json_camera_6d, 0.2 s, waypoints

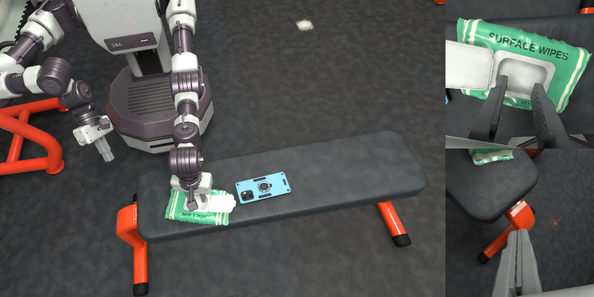R -356 43 935, 33 88 34, -36 45 -82, 0. L -81 159 927, 6 56 82, -99 -9 13, 33. Camera 1301, -7 -53 -85
{"right": {"position": [-0.356, 0.043, 0.935], "rotation": [0.874, -0.150, -0.463, -0.356, 0.451, -0.818], "gripper": 0.000}, "left": {"position": [-0.081, 0.159, 0.927], "rotation": [-0.146, 0.821, -0.552, -0.987, -0.086, 0.133], "gripper": 0.033}}

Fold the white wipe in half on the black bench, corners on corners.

{"right": {"position": [-0.356, 0.043, 0.936], "rotation": [0.874, -0.150, -0.462, -0.356, 0.451, -0.819], "gripper": 0.000}, "left": {"position": [-0.080, 0.169, 0.940], "rotation": [-0.144, 0.821, -0.552, -0.988, -0.086, 0.131], "gripper": 0.033}}
